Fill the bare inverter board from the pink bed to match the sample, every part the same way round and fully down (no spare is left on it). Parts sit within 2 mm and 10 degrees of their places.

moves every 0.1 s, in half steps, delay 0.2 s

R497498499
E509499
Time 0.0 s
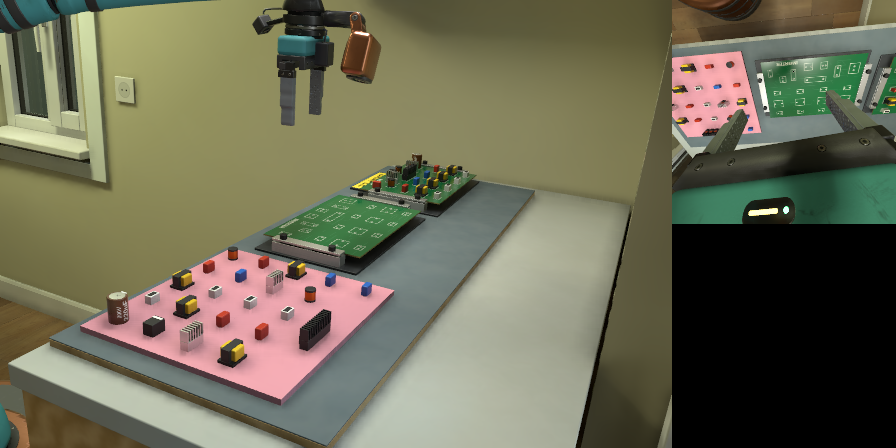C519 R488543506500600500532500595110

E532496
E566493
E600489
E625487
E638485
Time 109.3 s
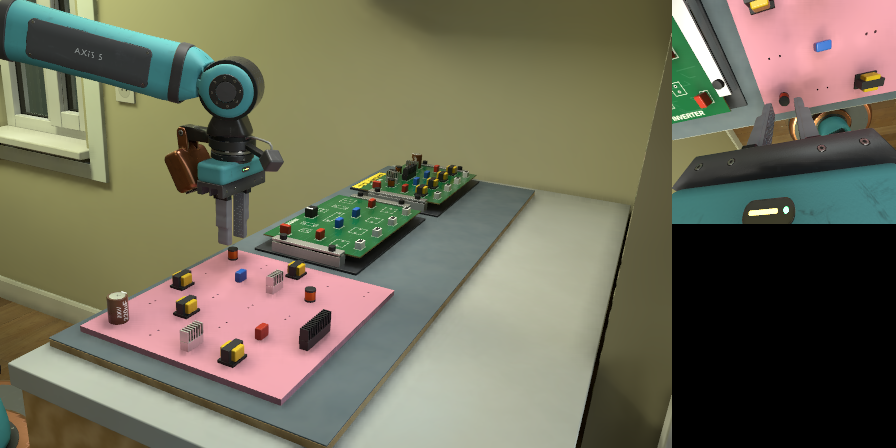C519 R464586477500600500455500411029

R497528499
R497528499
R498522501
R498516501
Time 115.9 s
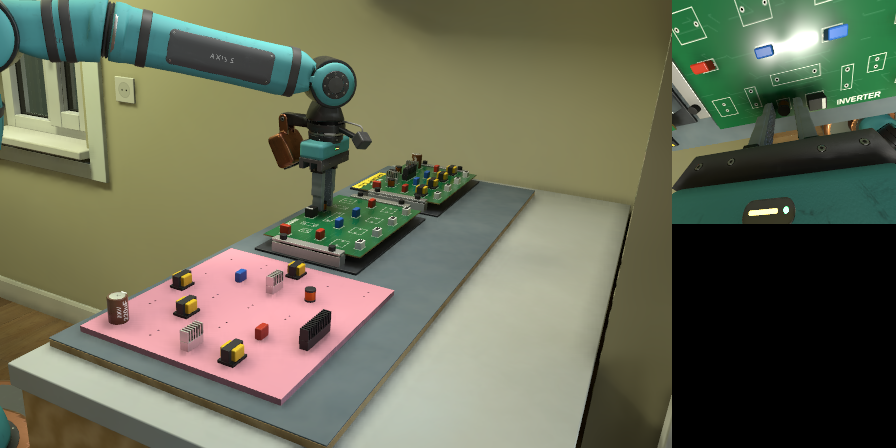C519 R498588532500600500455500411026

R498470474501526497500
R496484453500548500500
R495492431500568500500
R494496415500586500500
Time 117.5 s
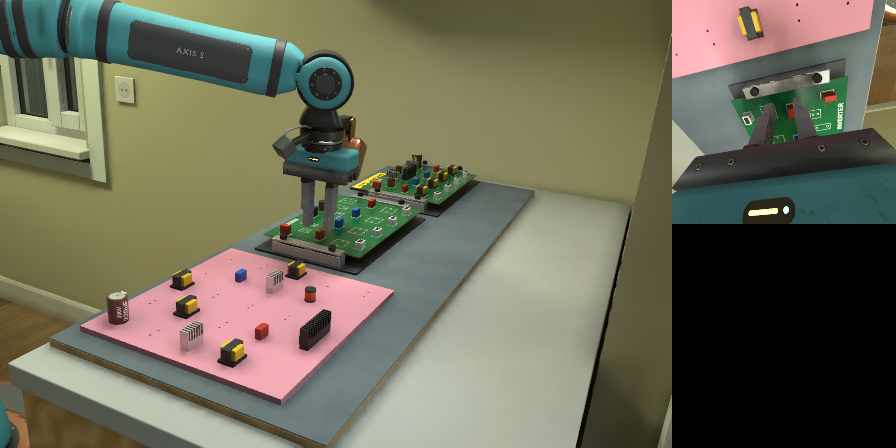C519 R497583486500600501413500550026

R496498401499600501500
R497498401499600502500
R495498402497600501500
R495498404498600499500
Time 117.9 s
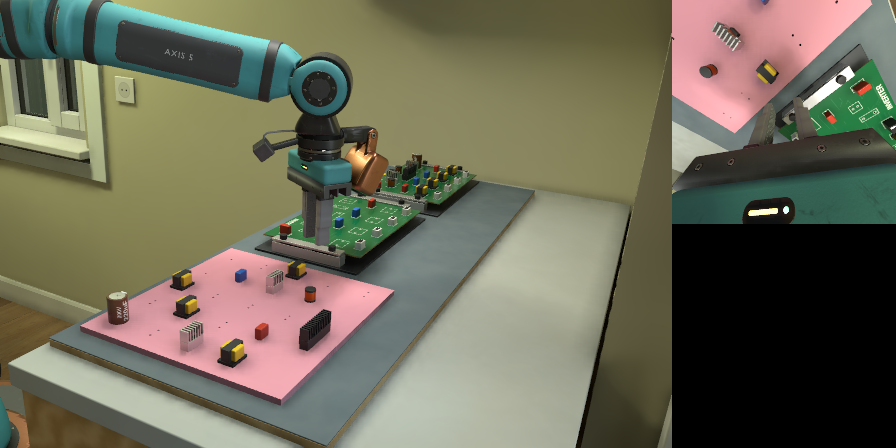C519 R497583471500600501453499588026

R495498403498600499500
R496504406498596500500
R497512414500588500500
R496516432500570500500
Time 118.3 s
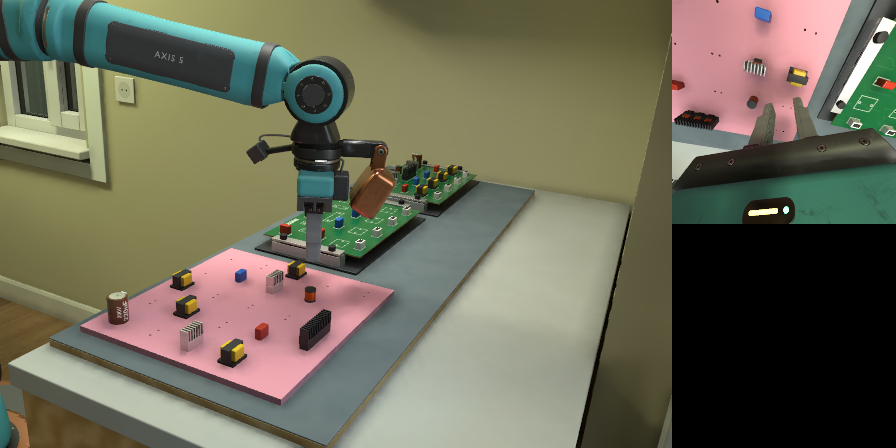C519 R496583454500600500512500599026

R497516453500548500500
R497510474498528501500
hold
hold
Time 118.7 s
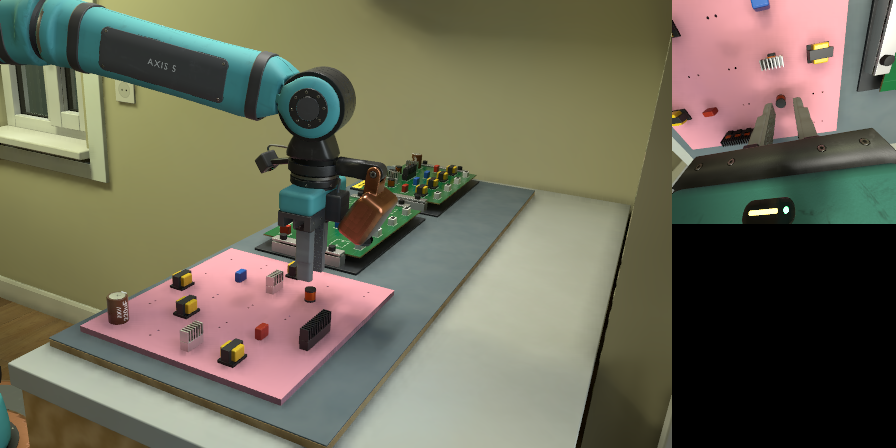C519 R496586445500600501542499591026

hold
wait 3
R498500501
hold
hold
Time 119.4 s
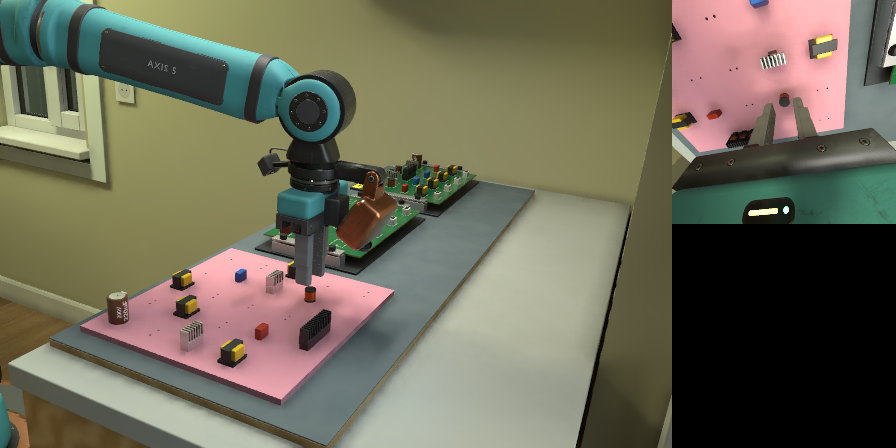C519 R496586444500600500545500589026

R498498501
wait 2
R498504501
R498514501
R498524501
R497530499
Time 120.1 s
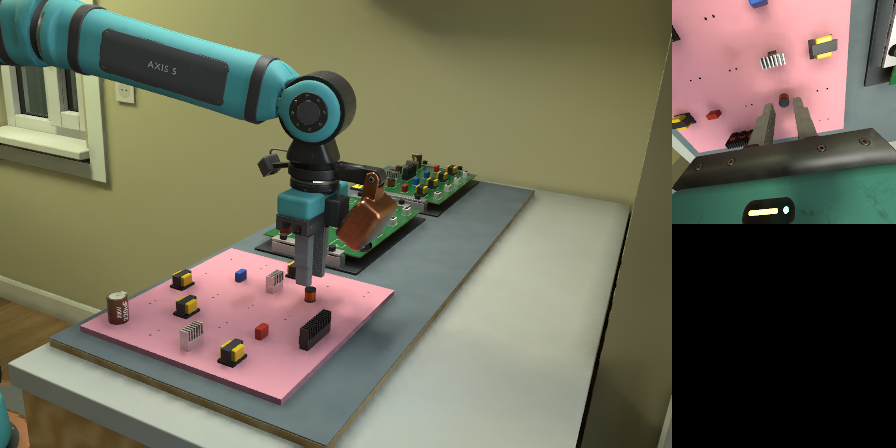C519 R496586444500600500545500589026

R497528499
R497522499
R498514501
hold
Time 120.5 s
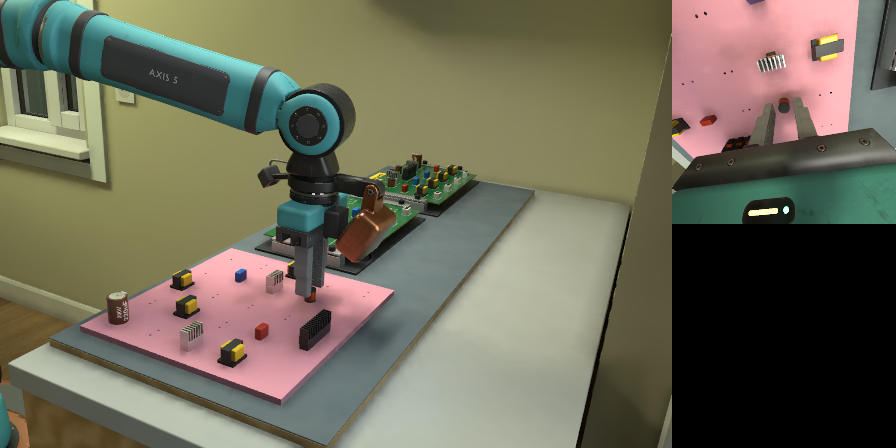C519 R496591444500600500545500589026

hold
hold
hold
R498498501499500498474
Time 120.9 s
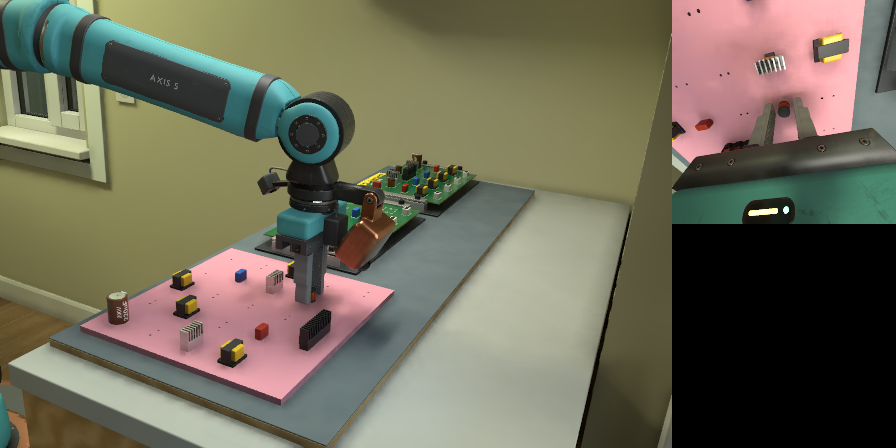C519 R496593444500600500545500589026

hold
hold
hold
R499492498
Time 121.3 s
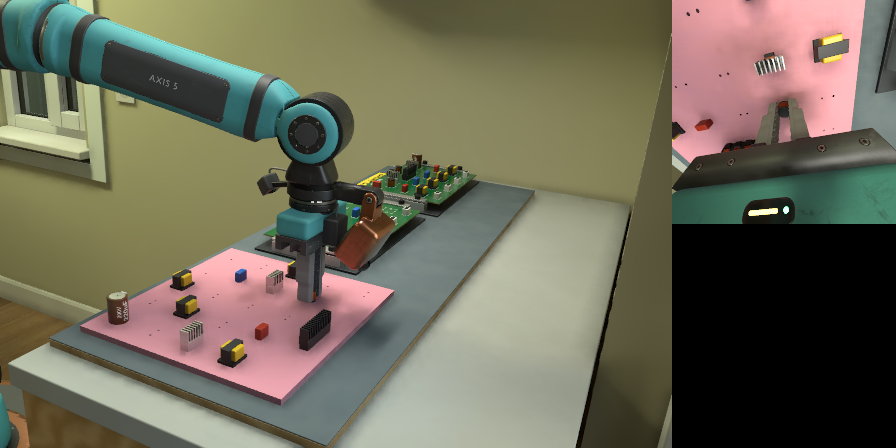C519 R496593444500600500545500589014

R499482498
R499462503500498500500
R497442508500494500500
R494434528500480500500
R493440553500460500500
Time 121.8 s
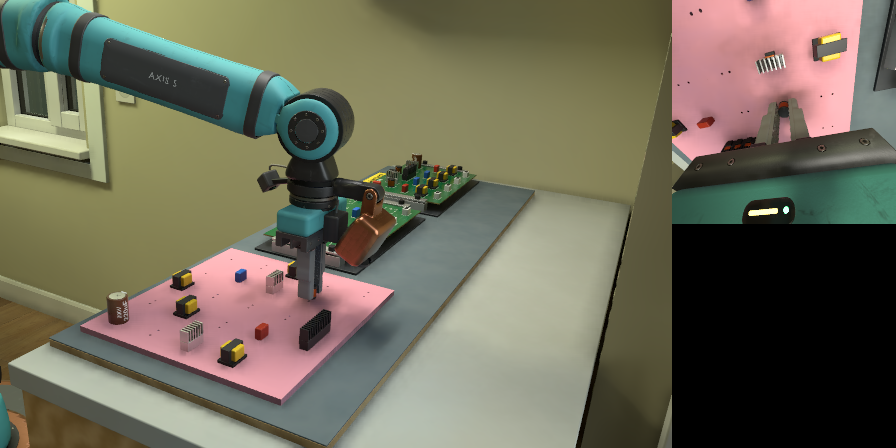C519 R496591444500600500545500589014

R490458582500438500500
R490478605500420500500
R488490621502408501500
R487496628502400502500
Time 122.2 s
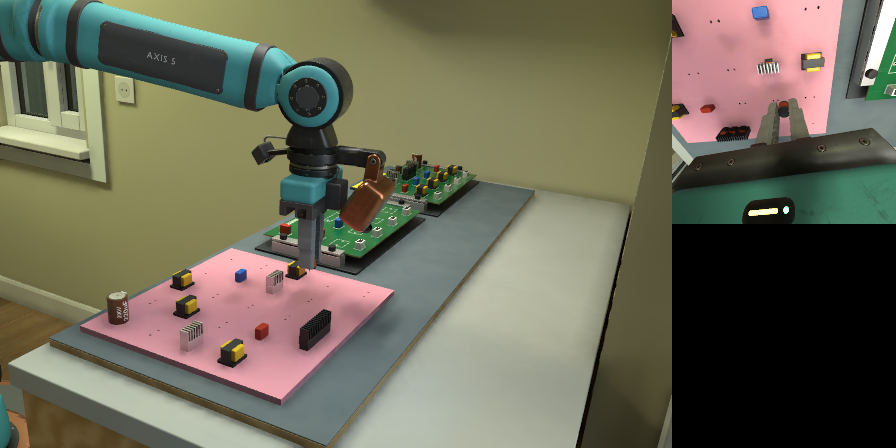C519 R495582451500600499529500596014

R487496631502398500500
R487498631502398500500
R486498632502398500500
R486498632502398501500
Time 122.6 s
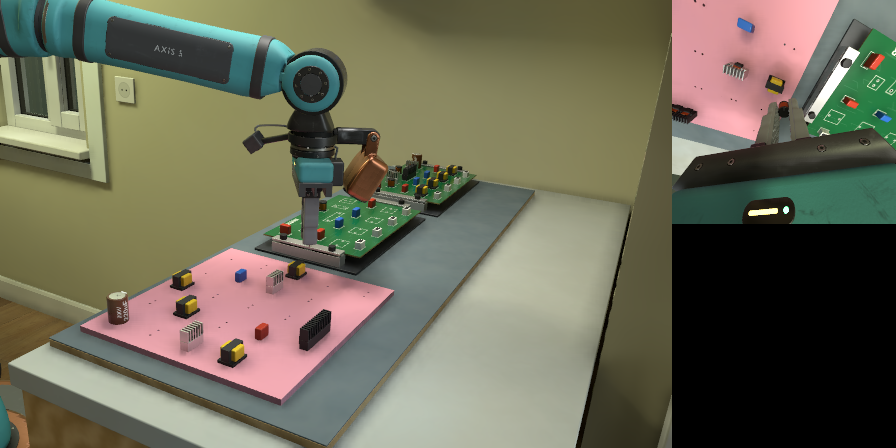C519 R494581470500600499478501597014

R488502626502404501500
R489510612502414501500
R489514588501432499500
R492516557502454499500
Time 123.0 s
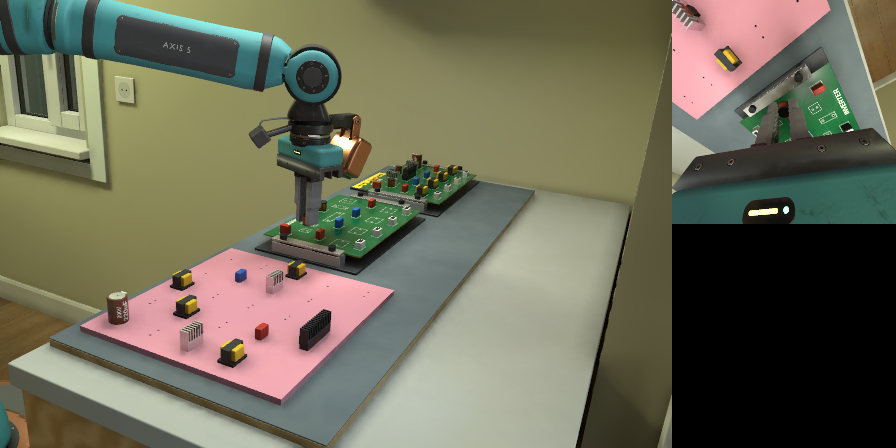C519 R492581493500600499426500567014

R495510532502474499500
hold
hold
hold
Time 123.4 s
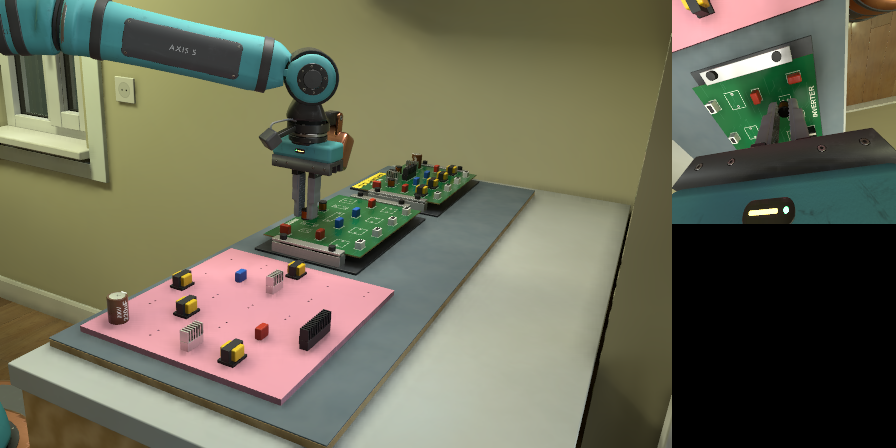C519 R491584502500600500412501547014

R497498499
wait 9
R498500496
R498506496
R498510496
R496514497
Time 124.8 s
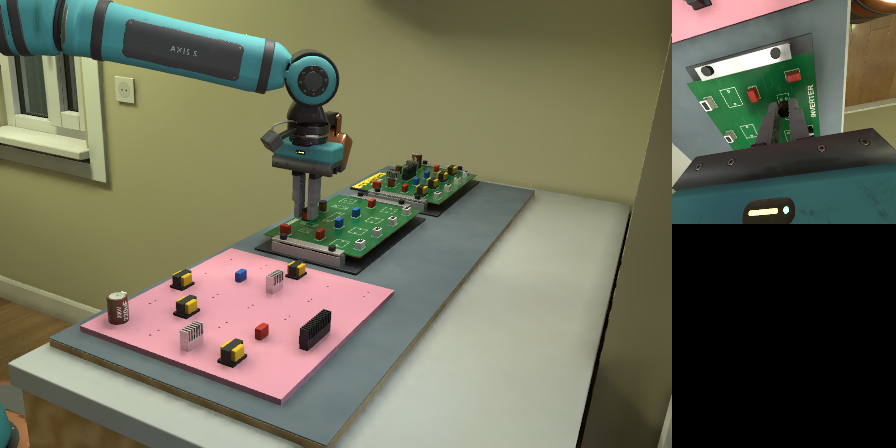C519 R491584502500600500411500545014

R496512497
R496510497
R497508499
R497508499
